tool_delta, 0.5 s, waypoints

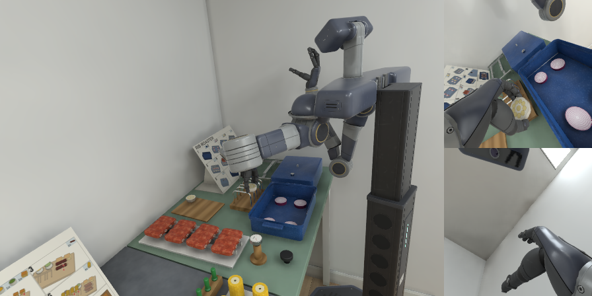R 359 64 1280, -54 -74 40, 66 -67 -34, 96, tips 15 -12 123, 21 106 124, 4 106 125, -13 107 122, -28 104 102. L 56 551 1033, -1 100 0, -53 0 -85, 46, tips 15 -14 124, 24 -74 126, 6 -75 125, -10 -42 56, -22 -42 51. Base. Camera 694, -4 33 94, 99 13 0

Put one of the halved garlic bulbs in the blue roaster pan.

R500500500500500500500t500500500i500500500r500500500 L583468520501501520485t501484498i499507499m500508498r500501501l501500500 B500500500
